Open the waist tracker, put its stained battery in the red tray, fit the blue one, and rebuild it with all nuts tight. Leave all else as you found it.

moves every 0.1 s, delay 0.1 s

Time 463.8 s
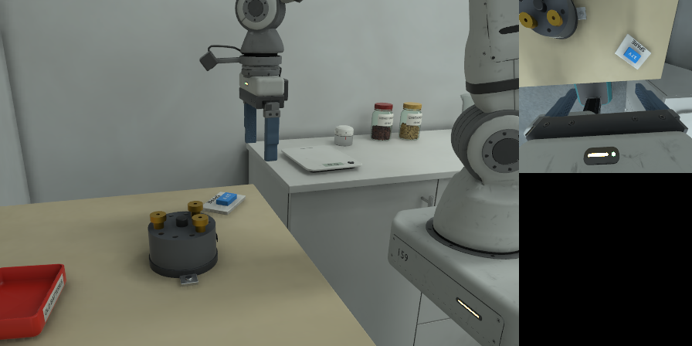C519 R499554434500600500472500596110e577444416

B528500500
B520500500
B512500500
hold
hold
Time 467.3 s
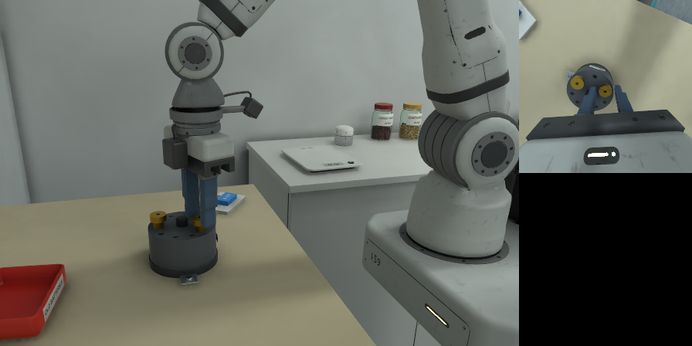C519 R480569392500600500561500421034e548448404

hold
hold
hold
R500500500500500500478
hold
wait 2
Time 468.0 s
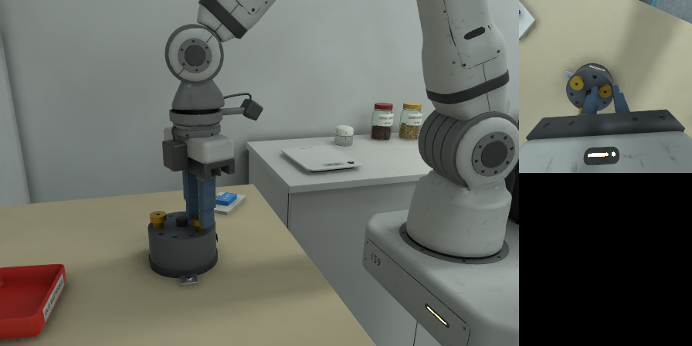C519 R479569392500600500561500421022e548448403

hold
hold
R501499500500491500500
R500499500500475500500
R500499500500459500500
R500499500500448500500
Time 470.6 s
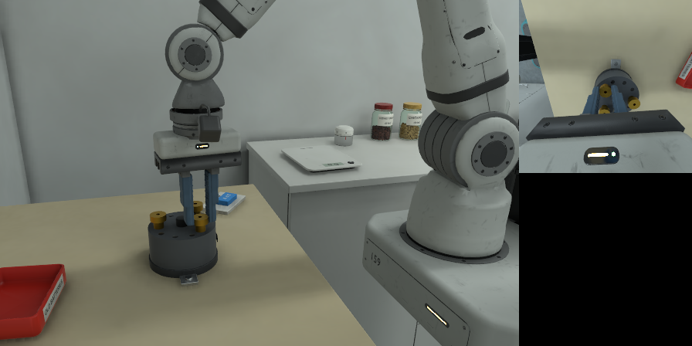C519 R479569393500600500412500452021e548448404

R500499499501445501500
R500499499500452500500
R500499499500467500510
R500499500500485500508
hold
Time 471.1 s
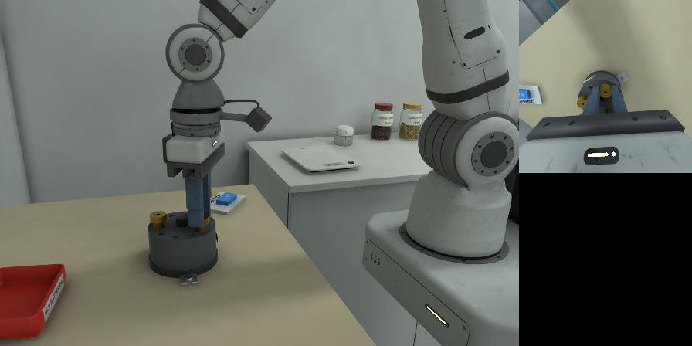C519 R479569393500600500484500401021e548448404

hold
hold
hold
R501500500500517500500
R501500500500535500500
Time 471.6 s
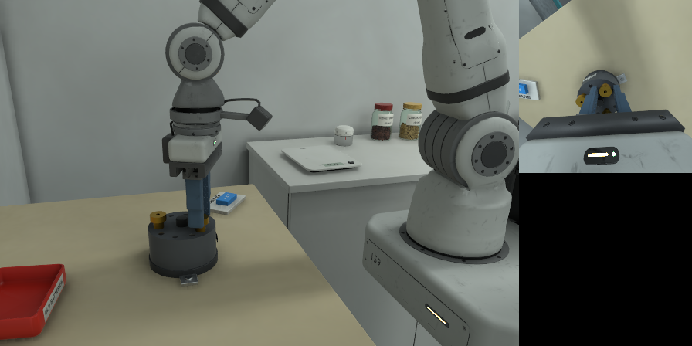C519 R479569393500600500484500401029e548448404

R500500500500547500500
R500500500499555500500
R500500500499558500500
R500500500500559500500
R500500500500559500500
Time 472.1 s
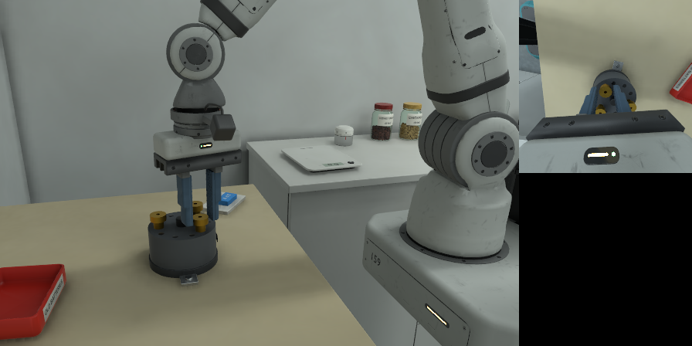C519 R480569393499600500410499457029e548448404

R500500500499559500500
R500499500499559500500
R500499500500559499500
R500500500500559499500
R500500500499559500500
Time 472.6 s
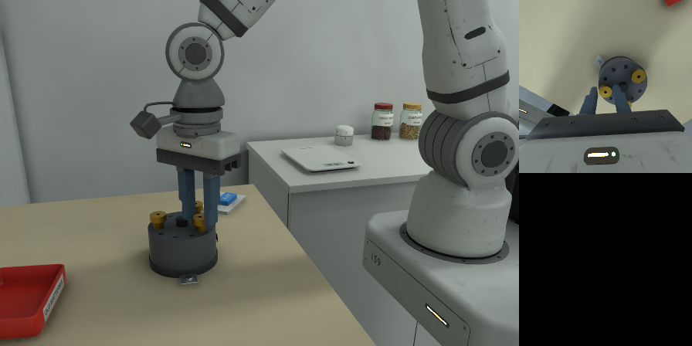C519 R479569392500600500421500562029e548448404

R500500500499559500500
R500500500500559500500
R500500500500559500500
R500500500500559500500
R500499500499559500500
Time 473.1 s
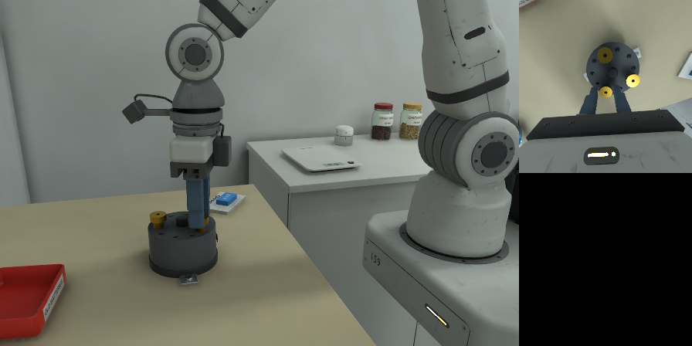C519 R479569392500600500521500598029e548448404

R500500500499559500500
R501500500500559500500
R500500500500559500500
R500500500499559500500
R500500500499559500500
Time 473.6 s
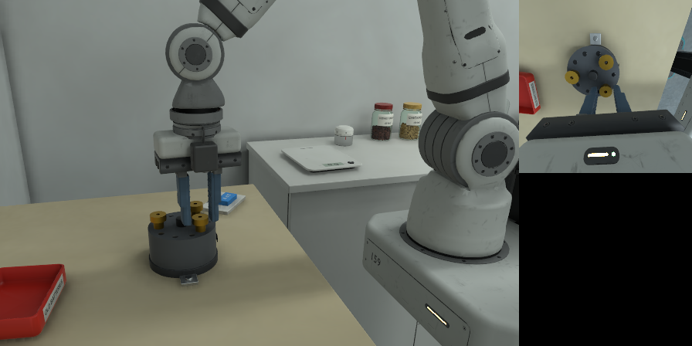C519 R479569392500600500597500525029e548448404

R500499500500559500500
R500499500500557500500
R500500500500551500500
R500500500500541500485
R500500500500524500500
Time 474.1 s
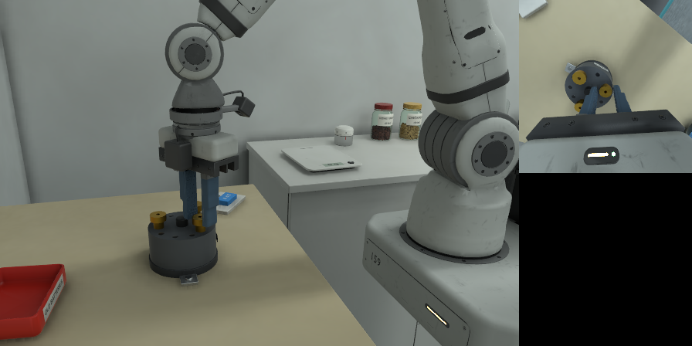C519 R479569392500600500571500430029e548448404

hold
hold
R500500500500497500500
R500500500500483500500
R500500500500467500490
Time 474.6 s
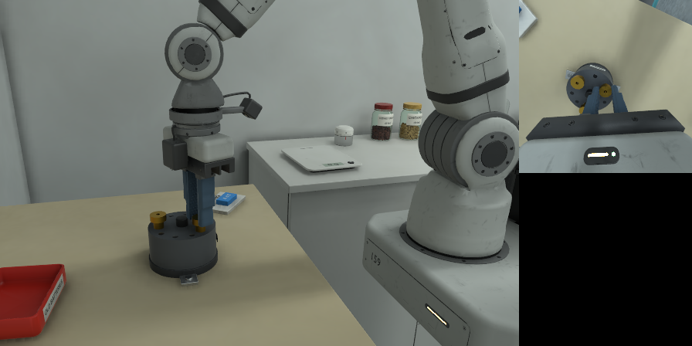C519 R479569392500600500565500424022e548448404

R500500500500453500500
R500500500500445500500
R500500500500442500500
R500500500500441500500
R500500500500441500500
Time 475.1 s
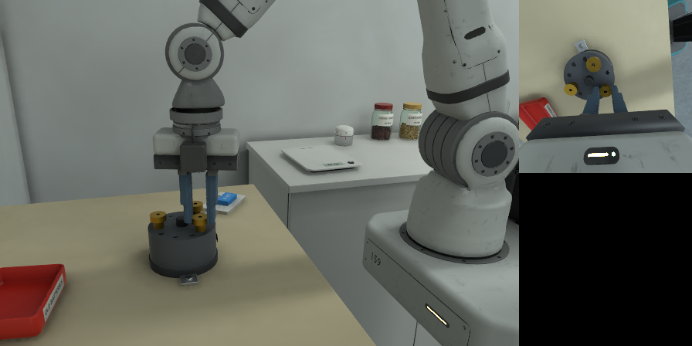C519 R480569392500600500600500508021e548448404

R500500500500441500500
R500500500501441501500
R499500500501441501500
R499500500500441500500
R499500500500441500500
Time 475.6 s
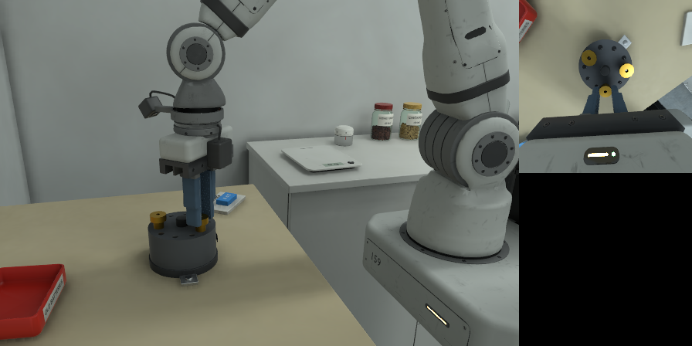C519 R480569392500600500537500593021e548448404

R499500500501441500500
R499500500501441500500
R499500500501441501500
R499500499500441501500
R499500499500441501500
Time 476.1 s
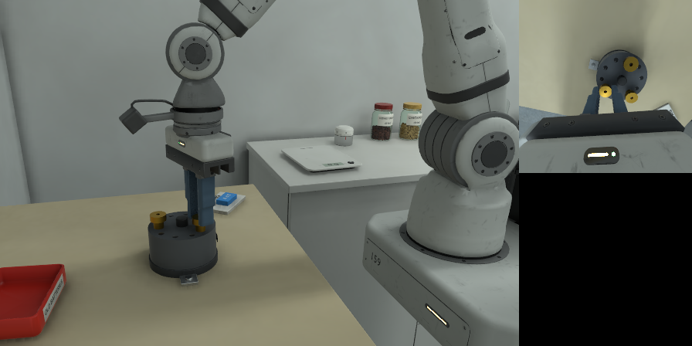C519 R480569393500600500433500574021e548448404

R499500499501441501500
R500500499501441501500
R500500499500441500500
R500500499500441500500
R500500499500441500500
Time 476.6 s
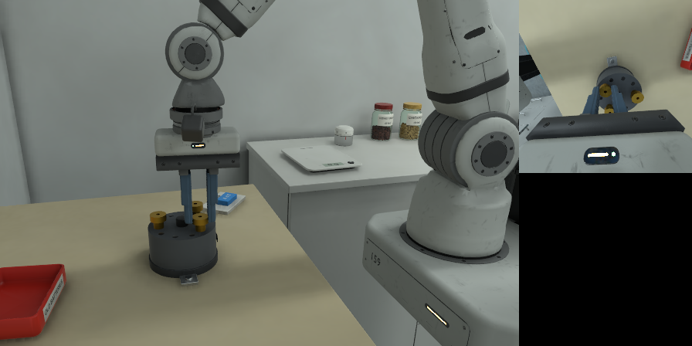C519 R479569393500600500404500473021e548448404

R500500499500441500500
R500500499500442500500
R500500499500449501500
R500500499500459501510
R500500499500476500508
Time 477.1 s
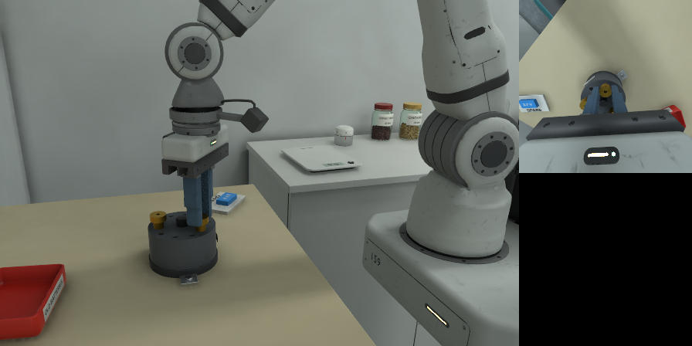C519 R479569393500600500473500404021e548448404

R500500500500491500500
hold
hold
hold
R500500500500517500500
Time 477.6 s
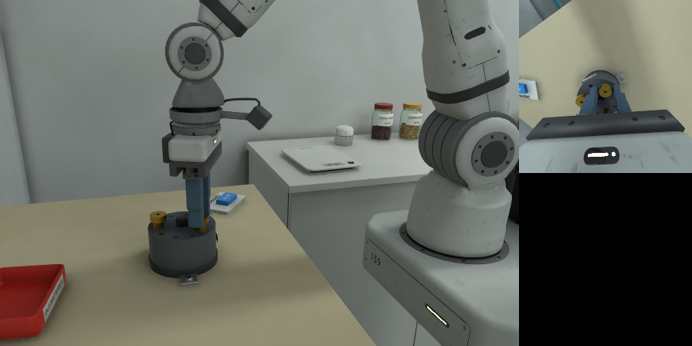C519 R479569392500600500488499401029e548448404

R501499500500535500500
R501499500500548500500
R500500500500555500500
R500500500500558500500
R500500500499559500500
